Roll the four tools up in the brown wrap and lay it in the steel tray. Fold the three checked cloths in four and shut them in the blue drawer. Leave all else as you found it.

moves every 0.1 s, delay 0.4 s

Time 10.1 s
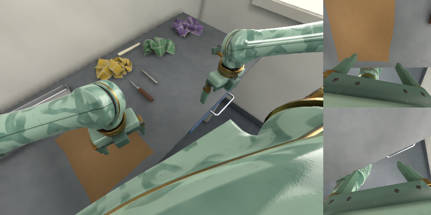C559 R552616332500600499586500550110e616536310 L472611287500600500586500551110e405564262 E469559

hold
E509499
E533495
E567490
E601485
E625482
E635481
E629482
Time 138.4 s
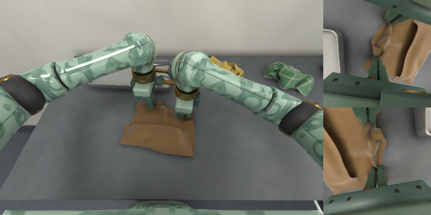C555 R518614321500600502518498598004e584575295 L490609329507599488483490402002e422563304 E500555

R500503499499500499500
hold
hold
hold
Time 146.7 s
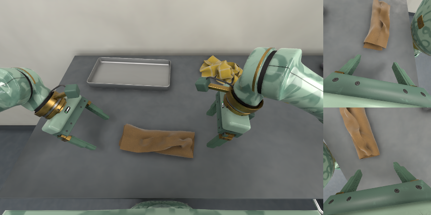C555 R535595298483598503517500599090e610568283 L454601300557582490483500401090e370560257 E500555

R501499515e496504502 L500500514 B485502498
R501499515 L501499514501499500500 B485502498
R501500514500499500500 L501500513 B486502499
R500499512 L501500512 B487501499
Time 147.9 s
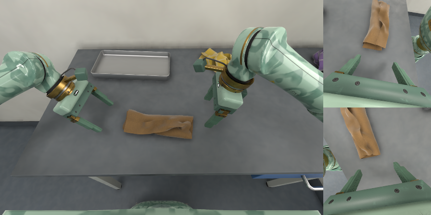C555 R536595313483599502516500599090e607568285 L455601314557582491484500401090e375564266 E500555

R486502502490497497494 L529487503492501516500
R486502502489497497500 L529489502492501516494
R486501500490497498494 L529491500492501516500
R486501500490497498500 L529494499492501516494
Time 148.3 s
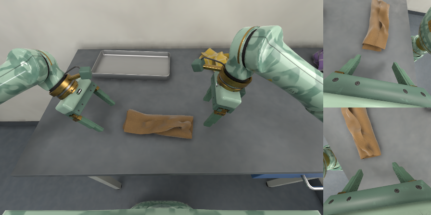C555 R534595313484599499515504599084e607568287 L458600314552584488483497402084e377564269 E500555

R487501500490497498494 L530497499492501516500
R487502500490497497500 L531500499492501516494
R487504499490497497494 L531502498492501515500
R487505498490497498500 L530504497492501515494
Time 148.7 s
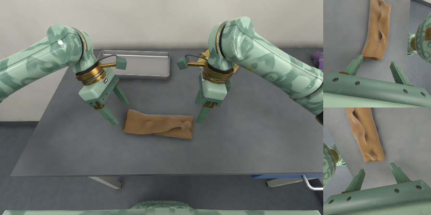C555 R528596313488598483511518598072e599564293 L470596315532592477485481403072e390560288 E500555

R488507497490497498494 L526507496493501514500
R490507496491498498500e485495508 L522509495494501512494
R494504497494499498494e491495505 L513506496497500507500
R498501498e497497502 L504502498499500503494
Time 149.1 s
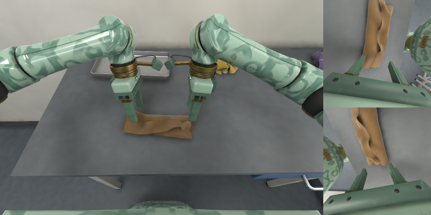C555 R523598313494595468508532594060e591561299 L483597314511593465489466407060e409552302 E500555

R499499499500500500494 L500499499
L500499499500500499494
R500500500500500501494
L500500500500500500494
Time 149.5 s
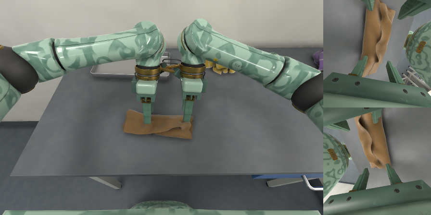C555 R520600312497590458507543590048e585560301 L491599313497591458494458409048e425548308 E500555

R500500499500500500494
L500499499500500500494
R500499499501500500496
R500499500501500500494 L500499499500500500494
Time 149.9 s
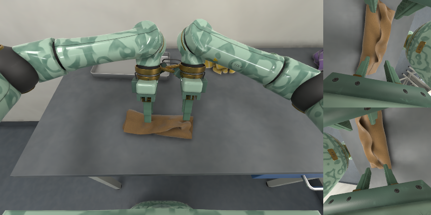C555 R520600312497590457506543590036e585560301 L491599313497591458494458410036e426548308 E500555

R500503500 L499502499
R500510500 L499506497
R500514499 L498509496
R500514498 L498509495
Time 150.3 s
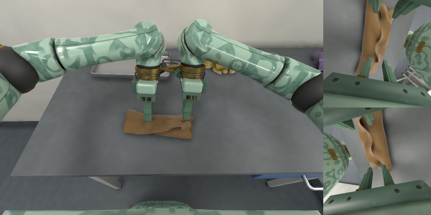C555 R520600312497591458506542591024e585560301 L491599312497591458494458410024e426548308 E500555

R500512496 L499508494
R500509494 L500507494
R501507494 L500505495
R500505495 L500503496
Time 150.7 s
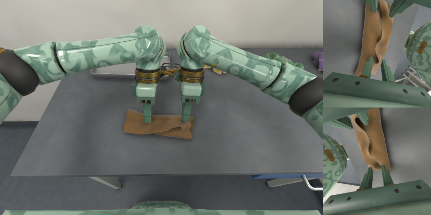C555 R520604312497591458506542591024e585562301 L490602312497591458494458410024e425550307 E500555

hold
R500500498
hold
hold
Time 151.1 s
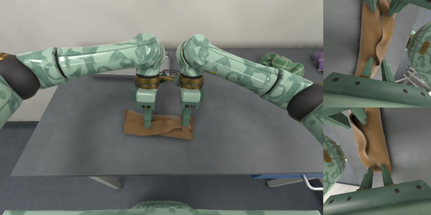C555 R520608310497591458506542591024e585565299 L490605310497591458494458410024e425552307 E500555

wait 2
R500500500500500500494 L500500499500500500494
hold
L500500500
hold
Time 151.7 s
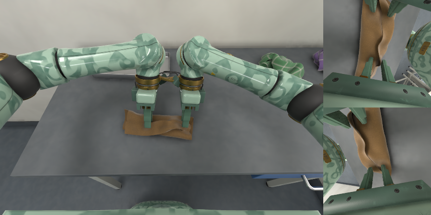C555 R520608310497591458506542591024e586566299 L490605309497591458494458410024e424552307 E500555

hold
R500500500500500500495 L500499499500500500495
hold
L500500500
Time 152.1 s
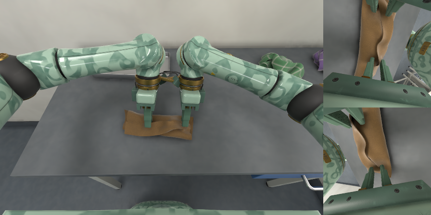C555 R520608310497591458506542591018e586566299 L490605309497591458494458410018e424552307 E500555

hold
hold
L500499500
hold
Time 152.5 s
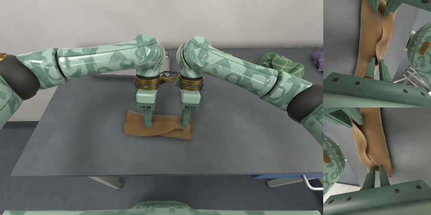C555 R520609310497591458506542591013e586566299 L490605309497591458494458410013e424552307 E500555

hold
R500499500
hold
hold
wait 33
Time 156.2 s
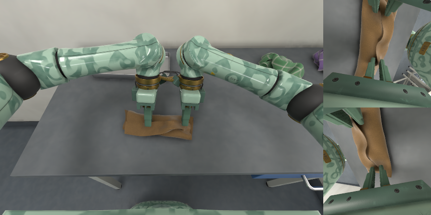C555 R520608310497591458506542591013e586566299 L490605310497591458494458410013e425552307 E500555

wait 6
R500499499500500500495 L500500499500500500495
hold
R500500500 L499499500500500500497
R500500500500500500497
L500500500500500500497
hold
hold
L500499500500500500504
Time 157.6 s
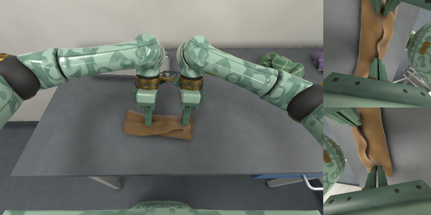C555 R520608310497591458506542591007e586566299 L490605310497591458494457410002e424552307 E500555

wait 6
R499494502
R499488504500500500520 L500499499501500500500
R500484504503500500500 L500496499503500499500
R500483502506500499525 L500492498506500499500
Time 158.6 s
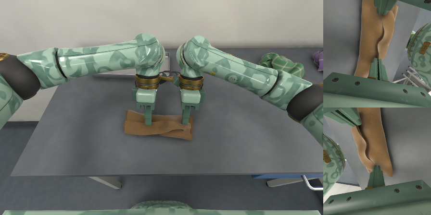C555 R520608310497591458506542590000e586566299 L490605310497590458494457410002e425552307 E500555

R499483499509500499500 L500489495509500499500
R498484496511500499508e504493501 L500488493511500499500
R497485493513500499500 L499489491513500499500
R497487490514500499500 L499490489513500499500e492495498
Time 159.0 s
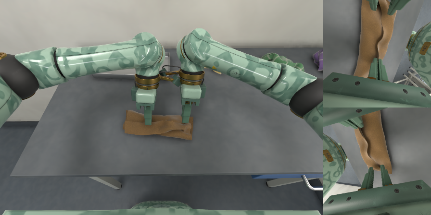C555 R520604311497592460506540592031e586563300 L490604310497592460493460409002e424552307 E500555

R497490488514500499500 L499491488514501499500e494495499
R497493487514500499500 L499493488514500499500e495495499
R497495488513500499500 L499496488513500499500
R497496490511500499500 L499498489511500499500
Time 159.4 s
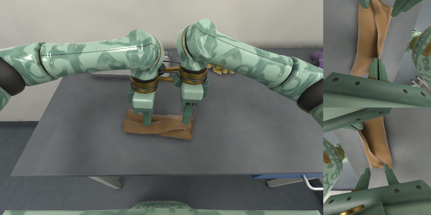C555 R519597310498597477507524597040e587559301 L490600307499597476493476403002e420549306 E500555

R498498494506500500500 L500499493507500500500
L500499497
R500500500500500500500
hold
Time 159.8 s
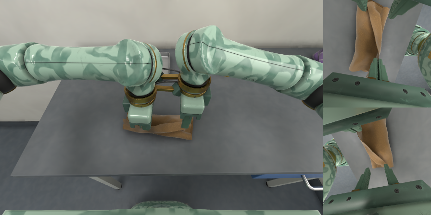C555 R517595305500600496507504600040e588556301 L489597302500600496493496400002e417547306 E500555

R500499499
hold
hold
hold
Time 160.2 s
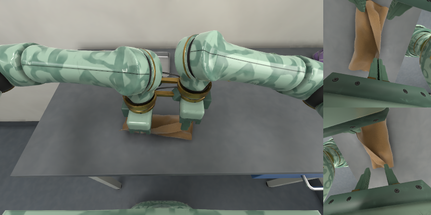C555 R517595304500600500507500600040e588556301 L489597301500600500493500400002e417546306 E500555

hold
hold
hold
hold
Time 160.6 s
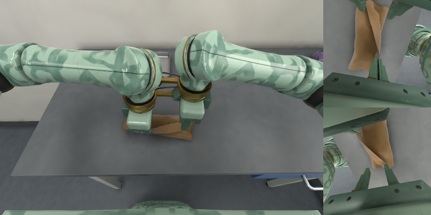C555 R517594304500600500507500600040e588556302 L489597301500600500493500400002e418546306 E500555

hold
hold
L500501496504500500500
L499503491508500500500
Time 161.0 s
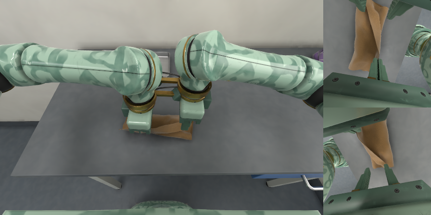C555 R517595304500600500507500600040e588556302 L489597301500600500493500400002e418546306 E500555

L499505489510500499500
L499506489510500499500
L499508490509500500500
L499508491509501500500
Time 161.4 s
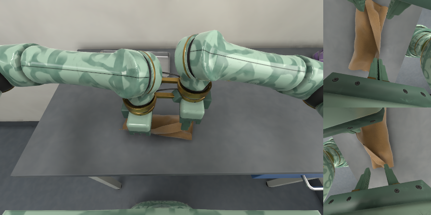C555 R517595304500600500507500600040e588556302 L489598300500600503493503400002e418546306 E500555

L500505494506501499500
hold
hold
hold
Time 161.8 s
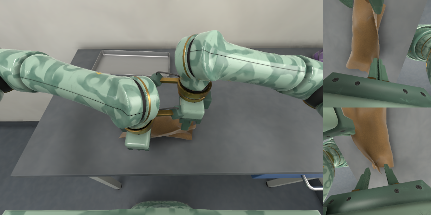C555 R517595304500600500507500600040e588556302 L489601296501598517493517402002e419546307 E500555

hold
hold
hold
hold
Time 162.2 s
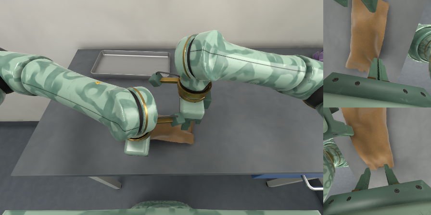C555 R517595304500600500507500600040e588556302 L489602295502598521493521402002e420547307 E500555

R515498503501500502504 L499504497502500500500
R531496506501500504509e534507483 L499509494504500500500
R542495507500500505500e543509475 L501512493505500500500
R543496507500500505505e542508472 L501512495505500500500
R542495508501500505500e540506469 L500513498505500500500
R541495508501500505504 L499513500504500499500
R540495507500500504500 L500511503503500500500
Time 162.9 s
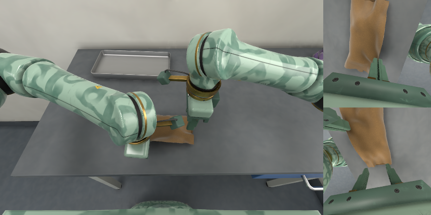C555 R523594305497600501507500600049e595557298 L489603294502597523493523403002e421548307 E500555

R538496507500500504500 L500509504
R533496506500500504500 L500505503
R527497505501500503500
R515498502
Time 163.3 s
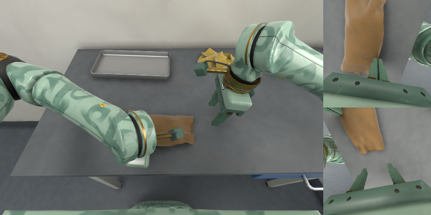C555 R541592309489599501507500600058e612560285 L489609293502595530493530405002e422552306 E500555

R505499501500500500503
hold
R500500500 L500501500
hold
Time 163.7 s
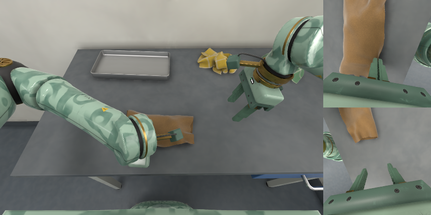C555 R554590311483598501507500600058e622559274 L489611294502595531493531405002e422554306 E500555

hold
hold
L500500498500500499512
L500498495500500499518
L500497494499500500500
